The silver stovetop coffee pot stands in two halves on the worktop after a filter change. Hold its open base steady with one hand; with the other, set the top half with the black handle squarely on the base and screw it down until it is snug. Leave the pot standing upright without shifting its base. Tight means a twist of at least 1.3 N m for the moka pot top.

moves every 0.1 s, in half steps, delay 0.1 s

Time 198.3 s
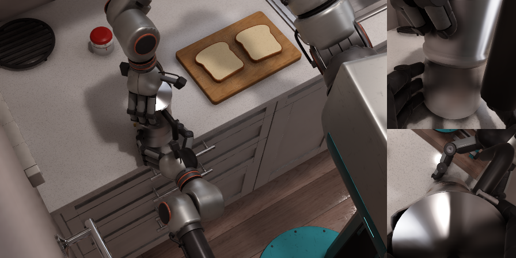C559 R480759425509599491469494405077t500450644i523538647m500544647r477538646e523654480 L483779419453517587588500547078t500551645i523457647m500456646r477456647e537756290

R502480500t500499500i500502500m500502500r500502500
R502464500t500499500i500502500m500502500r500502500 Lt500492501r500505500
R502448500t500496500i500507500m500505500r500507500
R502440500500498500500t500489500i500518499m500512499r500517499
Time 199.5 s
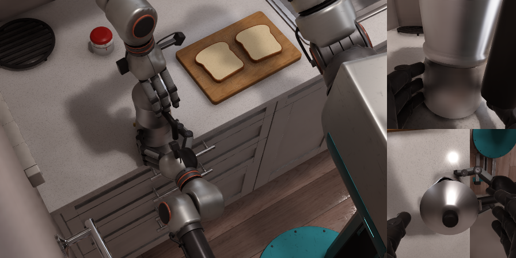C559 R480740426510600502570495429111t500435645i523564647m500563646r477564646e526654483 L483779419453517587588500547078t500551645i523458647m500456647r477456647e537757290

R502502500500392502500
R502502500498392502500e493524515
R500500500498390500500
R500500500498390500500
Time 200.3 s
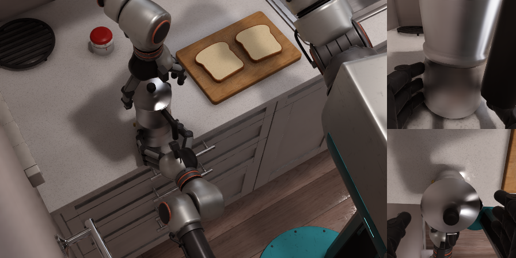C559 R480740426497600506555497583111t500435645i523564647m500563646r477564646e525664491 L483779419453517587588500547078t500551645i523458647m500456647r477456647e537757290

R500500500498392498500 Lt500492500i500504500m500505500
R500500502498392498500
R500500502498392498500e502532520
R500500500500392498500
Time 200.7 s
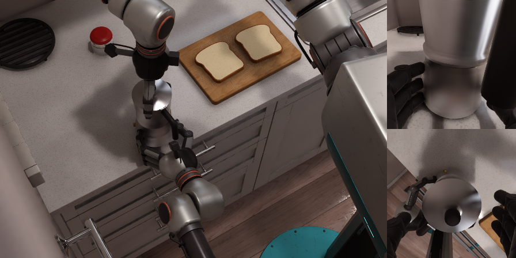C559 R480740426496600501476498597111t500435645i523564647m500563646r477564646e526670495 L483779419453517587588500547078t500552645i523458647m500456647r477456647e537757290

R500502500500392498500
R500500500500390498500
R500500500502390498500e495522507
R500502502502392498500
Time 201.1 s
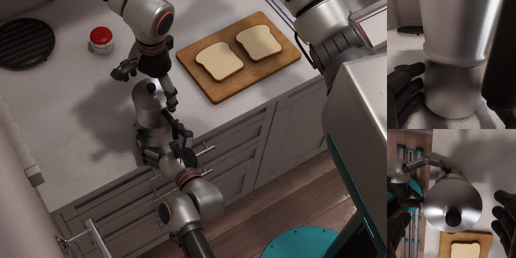C559 R480740426497600499417498556111t500435645i523564647m500563646r477564646e525675497 L483779419453517587588500547078t500552645i523458647m500456647r477456647e537757290

R498500500502392498500
R498498500502392498500 Lt500491500
R500500500502392498500
R500502500502398500500e494510499
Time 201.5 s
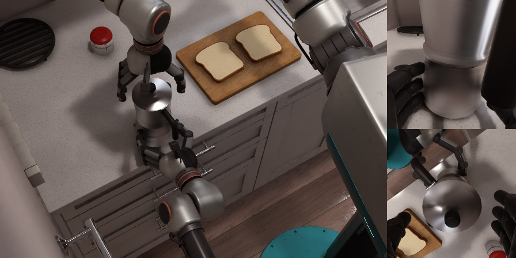C559 R480740426500600499403499477111t500435645i523564647m500563646r477564646e524676497 L483779419453517587588500547078t500551645i523458647m500456647r477456647e537757290

R500500500502436500500
hold
R500500500
hold
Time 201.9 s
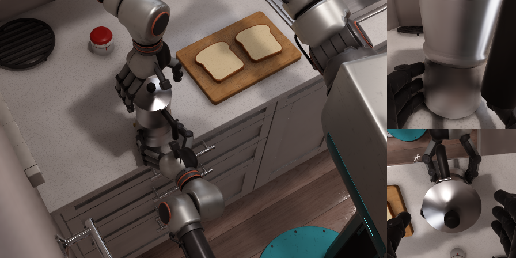C559 R480740426500600500413500450111t500435645i523564647m500563646r477564646e524677497 L483779419453517587588500547078t500551645i523458647m500456647r477456647e537757290

R500504500500500500500
R498520500500492500500
R498540500500484500500t500502500i500497500m500497500r500496500
R498558500500484500500t500503501i500498501m500498501r500497501
R498566500500488500500t500511502i500494501m500493501r500493501
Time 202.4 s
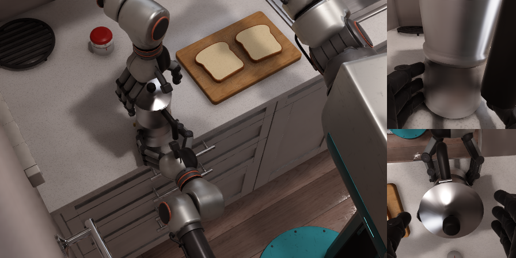C559 R480747426500600500417500444109t500435645i523563647m500562646r477562646e522679496 L483779419453517587588500547078t500551645i523458647m500456647r477456647e537757290

R500558500t500503500i500496500m500495500r500495500
R500542500t500502499
R500524500t500500499i500497500
Rt500501499i500498500
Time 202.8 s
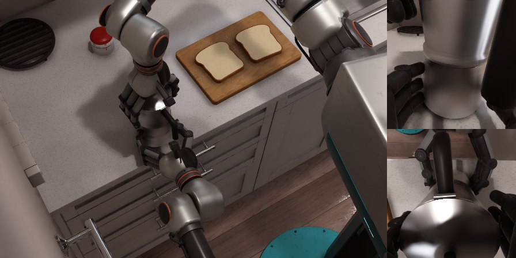C559 R480758426500600500419500441099t500440645i523558647m500556647r477556647e520682496 L483779419453517587588500547078t500551645i523458647m500456647r477456647e537757290

Rt500501500i500499500m500498500r500498500
Rt500510501i500494500m500493500r500493500
Rt500502500i500499500m500498500r500498500
Rt500506500i500494500m500494500r500494500
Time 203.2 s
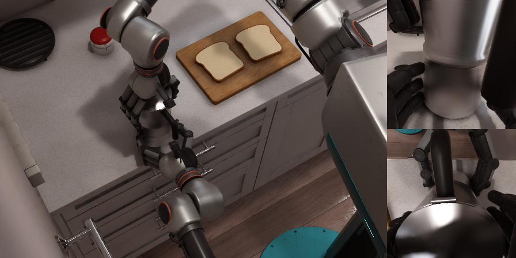C559 R480758426500600500419500441090t500445646i523554647m500552647r477552647e520682496 L483779419453517587588500547078t500551645i523458647m500456647r477456647e537757290

R500500502500498500500t500509499i500490500m500491500r500490500
Ri500489500m500488500r500488500
R500500500t500508500i500489500m500488500r500488500
Rt500500501i500489500m500501500r500488500
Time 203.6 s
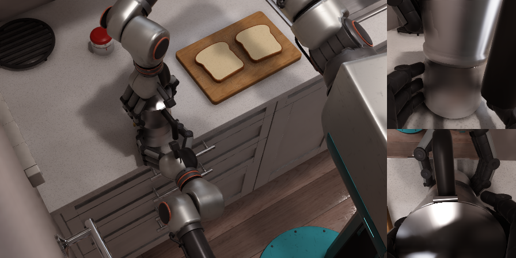C559 R480758426500600500420500440077t500451645i523544647m500545647r477541647e520682496 L483779419453517587588500547078t500551645i523458647m500456647r477456647e537757290

Rt500495500i500488500m500501500r500494500
Rt500501500i500499500m500498500r500499500
Rt500516499i500497499m500491500r500494499
Rt500529496i500492498m500485499r500488498
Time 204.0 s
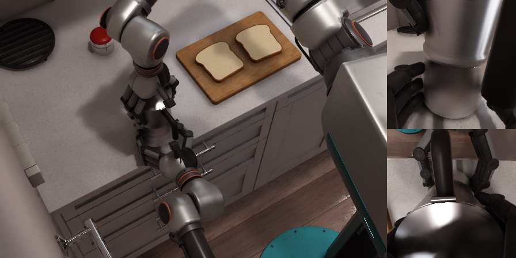C559 R480758426500600500420500440076t500451645i523539647m500545647r477540647e520682496 L483779419453517587588500547078t500551645i523458647m500456647r477456647e537757290

Rt500533494i500486497m500482498r500484497
Rt500530495i500486498r500483497
Rt500531494i500483497m500478497r500480496
hold
Rr500480497
hold
R500500500500504500500
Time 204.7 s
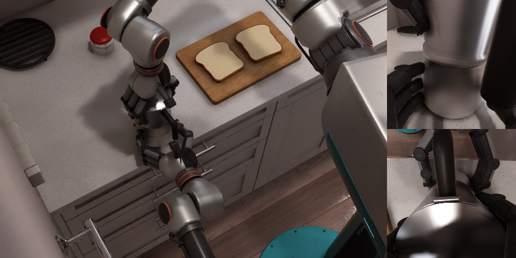C559 R480758426500600500420499440074t500453645i523538646m500545647r477539646e521682496 L483779419453517587588500547078t500551645i523458647m500456647r477456647e537757290

R500500500500522500500e498504500
R498502500500544500500
R498504500500570498500
R498504500500590498500
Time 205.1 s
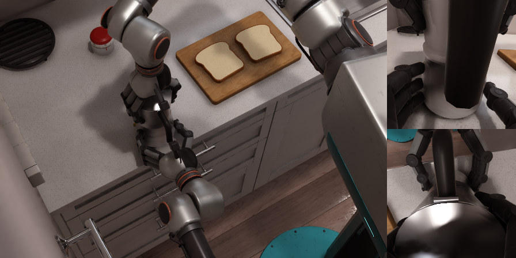C559 R480758426499600499405499469074t500453644i523538646m500544646r477539646e521682496 L483779419453517587588500547078t500551645i523457647m500456647r477456647e537756290

R498504500500598498500e497496494
R498504500500600498500
R498504500500600498500
R498504500500600498500e498494496
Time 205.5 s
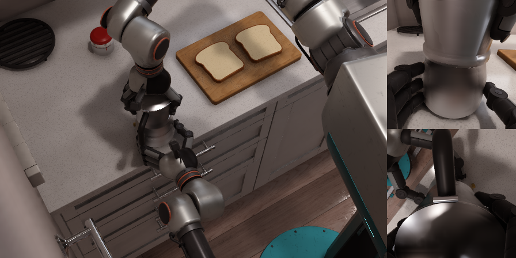C559 R480759426499600500409499542074t500453644i523538646m500544646r477539646e521680495 L483779419453517587588500547078t500551645i523457647m500456647r477456647e537756290

R498504502500600498500
R498504502500600498500
R498504502500598500500
R498504502498598500500e502498500
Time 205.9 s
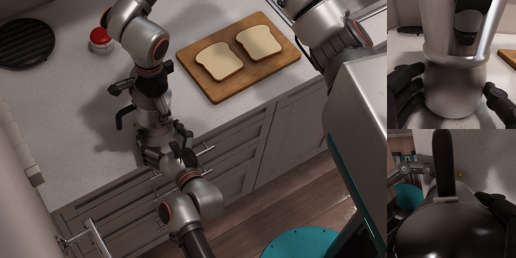C559 R480759426499600501463499593074t500453644i523538646m500544646r477539646e520677494 L483779419453517587588500547078t500551645i523457647m500456647r477456647e537756290

R498504502498600500500
R498504502498598498500
R498504502498578500500
R498504502498556500500
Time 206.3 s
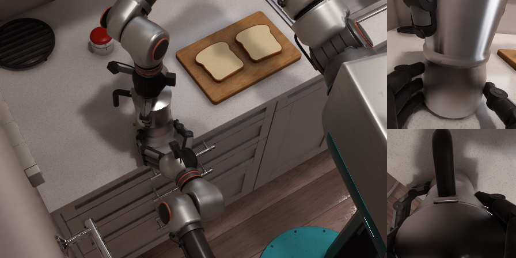C559 R480759426500600501536499593074t500453644i523538646m500544646r477539646e521675494 L483779419453517587588500547077t500551645i523457647m500456647r477456647e537756290

R498504500498530500500
R498504500498510500500
hold
hold
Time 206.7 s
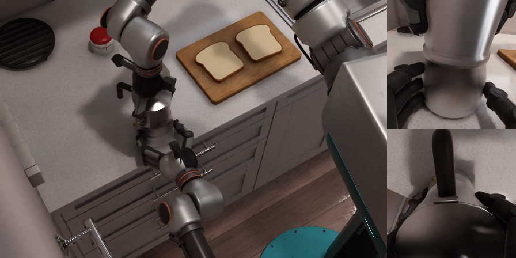C559 R480759426500600501544499590074t500453644i523538646m500544646r477539646e521675493 L483779419453517587588500547078t500551645i523457647m500456647r477456647e537756290

Lt500496500i500502500m500503500r500503500
L498500504t500500499i500500501m500500501r500500501
L497500506500502498500t500501500i500499500m500499500r500499500
L497500510t500502500i500498500m500498500r500498500
L494502517500504500500t500502501i500498500m500498500r500498500
L492502523500506500500t500503500i500498500m500498500r500498500
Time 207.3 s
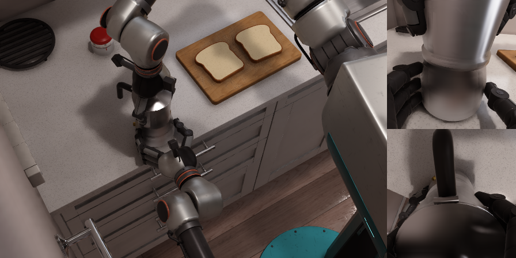C559 R480759426500600501544499590074t500453644i523538646m500544646r477539646e521675493 L482779420455517587589500546084t500554645i523454647m500452647r477452647e535754292

L489502531500508500500t500508500i500490500m500492500r500492500
L486500538500508500500t500512499i500483499m500486499r500486499
L484500542500510500500t500513499i500484499m500487499r500487499
L484500538498510500500t500497501i500502500m500501500r500497500
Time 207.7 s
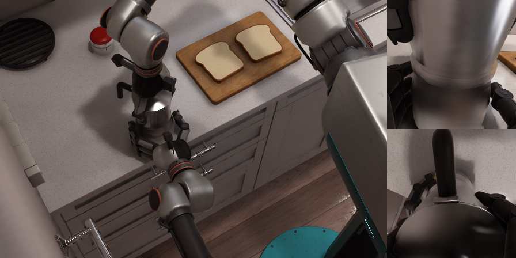C559 R480759426500600501544499590074t500453644i523538646m500544646r477539646e521675493 L480780428460517590592500540107t500564645i523438647m500439646r477439646e530743301

L487500527498508500500t500480500i500511500m500512500r500499500
L490500519500506500500t500481500
Lt500489500i500511500m500512500
Lt500498500i500512500m500513500
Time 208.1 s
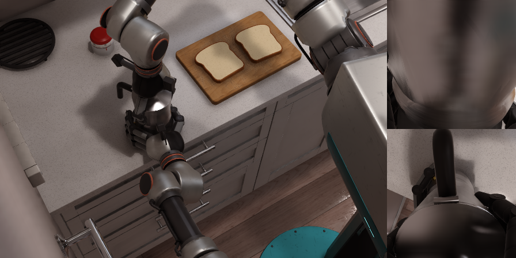C559 R480759426500600501544499590074t500453644i523538646m500544646r477539646e521675493 L478779432464517592593500536081t500548645i523449647m500450646r477438646e527736308

L500502500t500511500i500512500m500500501
Li500512500
Li500512500m500498500
Lt500494500i500501500m500505500r500504501
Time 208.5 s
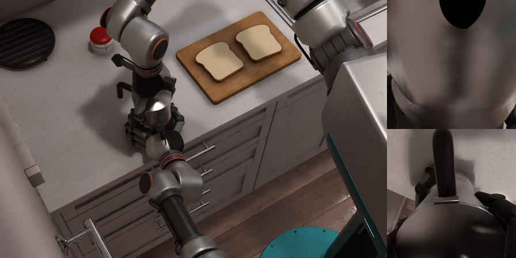C559 R480759426500600501544499590074t500453644i523538646m500545646r477539646e521675493 L478780432464517592593500536091t500558645i523464647m500449647r477438646e527736308

Lt500479500i500504499m500512500r500510502
Lt500467497i500509498m500518499r500517502
Lt500469496i500512498m500518499r500516501
L498500500t500472495i500516497m500522498r500514500
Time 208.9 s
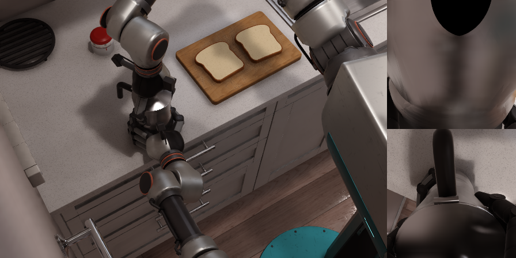C559 R480759426500600500544499590074t500453644i523538646m500544646r477539646e521675493 L478780433464517592593500536072t500544644i523465646m500454646r477450648e527736308

Lt500475496i500517497m500522499
hold
Lr500508500
L500500496
R500504498
R502504496 L501500494
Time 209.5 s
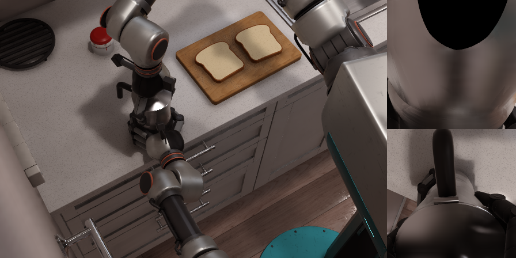C559 R480759426500600500544499590074t500453644i523538646m500544646r477539646e521674493 L478780433464517592593500537072t500545644i523467645m500455645r477452647e527736308

L501498492
R500504498
R500504498
R500504500
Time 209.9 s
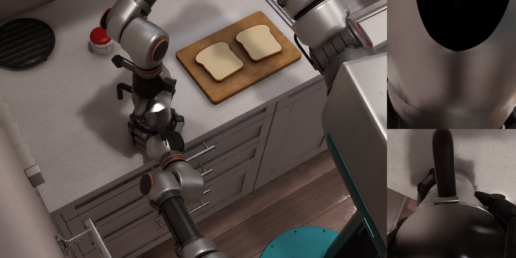C559 R480759425500600500544500590074t500453644i523538646m500544646r477539646e520674493 L478780432464517592593500537072t500545644i523467645m500455645r477452647e527736307

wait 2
R500510500498516502500e500510504 L500498498500490500500
R500516500498536502500e498508502 L500498498500478500500
R500516502500542500500e498504500 L500498498500474502500
R498518504498542500500t500532495i500484498m500480498r500481497 L496498500500472502500
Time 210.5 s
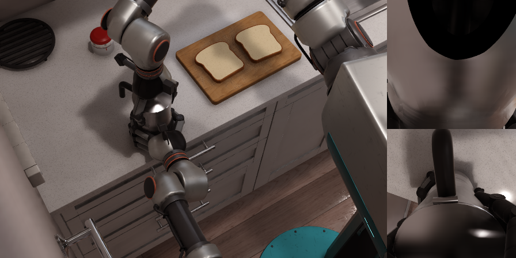C559 R480759425500600501562499578074t500453644i523538646m500545646r477539646e520674492 L477780431453517587588499548070t500544644i523468645m500456646r477452647e534752305

R496518504498542500500 L494498499498472502500i500513498m500519499
R496516504498540500500 L496500496498472502500e596618541
R496514504498536502500 L496500498498474502500t500474497i500509499m500515499r500505501
R496514502498530502500 L496500498498476504500
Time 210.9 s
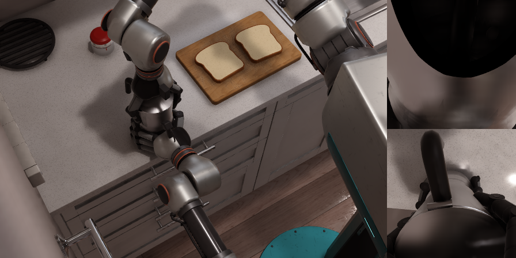C559 R480760425501600501578499562074t500453644i523536646m500545646r477540646e520673492 L477780431442518580581499559067t500545644i523471645m500460646r477454647e547770309

R496514502498522502500 L496500498500482504500
hold
L498502500
Lm500513499r500504500
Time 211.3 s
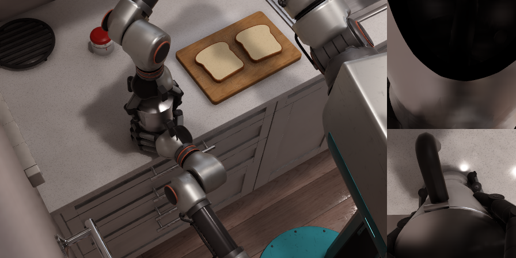C559 R480760425500600501582499557074t500453644i523536646m500545646r477540646e520673491 L476779430439518577578499563068t500546644i523470645m500460646r477454648e550773311

hold
R496512504498514500500
R496512504498518500500
R496512502498518502500
R498512502498518502500
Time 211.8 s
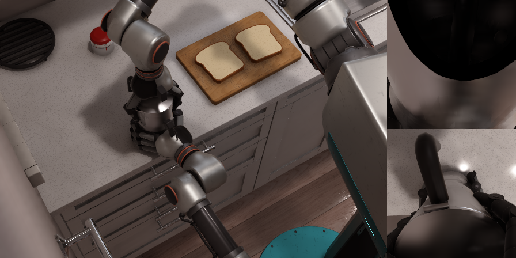C559 R480760425500600501584499554075t500453644i523536646m500545646r477541646e520673491 L476780430439518577578499563068t500546644i523470645m500460646r477454647e550773311

hold
hold
R496506502498506500500 L500502502500500504500e513512507
R498500502498500502500t500524497i500490499m500485499r500484498 L502502502500508504500t500479498i500507499m500510500r500502500e491494493
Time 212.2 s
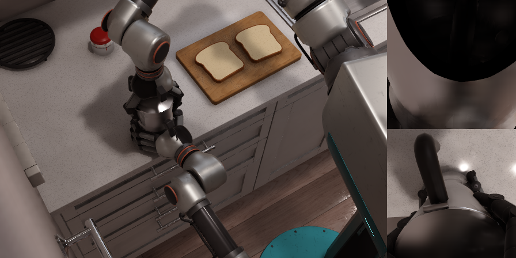C559 R480760425500600501584499554075t500453644i523536646m500545646r477541646e520673491 L476779431439518577579499562068t500546644i523470645m500460646r477454647e548772310

R498500502498502502500t500508500i500496500m500495500r500495500 Lt500493500i500502500m500504500r500501500
Rt500499500i500501500m500501500r500501500 L500502500t500501500i500501500m500501500r500500501
Rt500499500m500501500r500501500 L502502500500500502500t500501500i500499500m500499500r500499500
Rt500499500i500502500m500502500r500502500 Lt500501500i500499500r500498500
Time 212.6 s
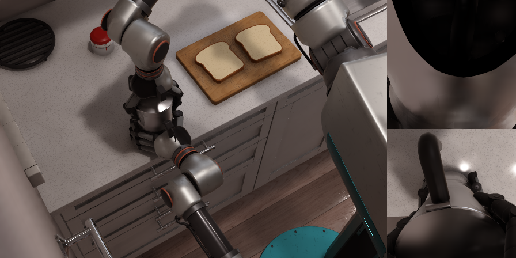C559 R480759425500600501584500553079t500451644i523538646m500547646r477542646e520673492 L476779431442518580581499559074t500549644i523468646m500457646r477452648e547771310

Rt500498500i500502500m500502500r500502500 Lt500501500i500498500m500499500r500498500
Rt500495500i500507500m500505500r500507500 Lt500504500i500493500m500494500r500494500
Rt500489500i500519500m500511500r500514500 Lt500510500i500480500m500488500r500487499
Rt500489500i500517500m500513500r500512500 Lt500515500i500470499m500484500r500484499
